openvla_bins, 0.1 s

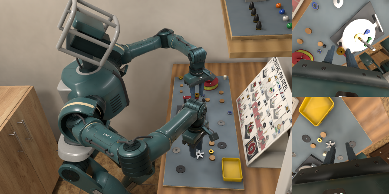R 191 204 1142, 11 79 60, -61 53 -58, 33. L 239 -12 1401, 10 80 60, -88 35 -32, 34. Base. Camera 976, -11 -79 -60

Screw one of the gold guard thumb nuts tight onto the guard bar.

128 128 128 128 128 128 76 128 128 128 125 109 114 34 128 128 128
